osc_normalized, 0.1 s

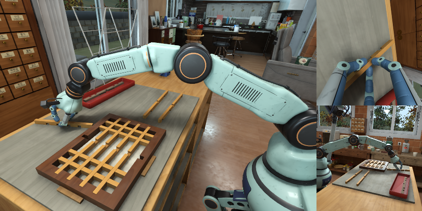R 757 215 885, 52 17 -84, 68 -67 29, 14, tips 0 -15 147, 13 8 147, -13 8 147. Base. Camera 190 555 1275, 35 -80 -49, -91 -42 3

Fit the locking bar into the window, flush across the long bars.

[0.000, 0.000, 0.000, 0.000, 0.000, 0.000, 1.00, 0.000, 0.012, -0.004, -0.016, -0.008, -0.004, 0.014, -0.010, -0.007, 0.000, 0.000, 0.000]
